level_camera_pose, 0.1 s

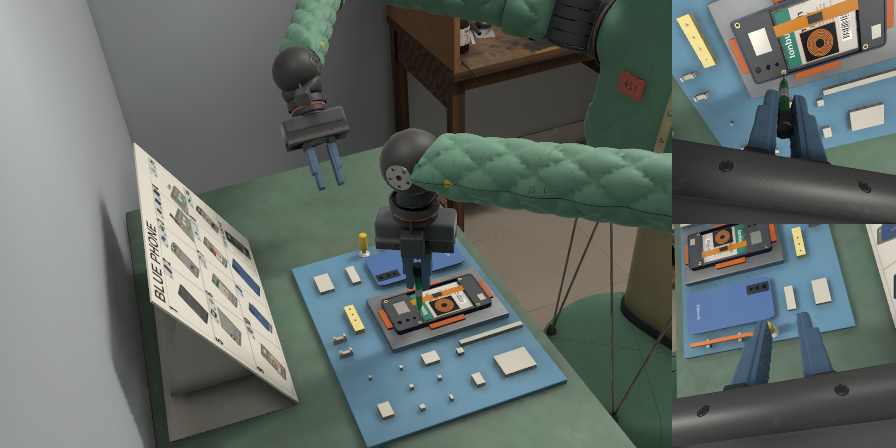R -79 671 1029, 22 71 -67, -95 0 -31, 24. L 52 708 794, 1 100 0, 97 -1 -22, 12. Camera 829, -6 60 80, 99 10 0
R480668507522571433405500469024 L513677448501600500597499478012

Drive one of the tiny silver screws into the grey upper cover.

L513677449501600500597499524000
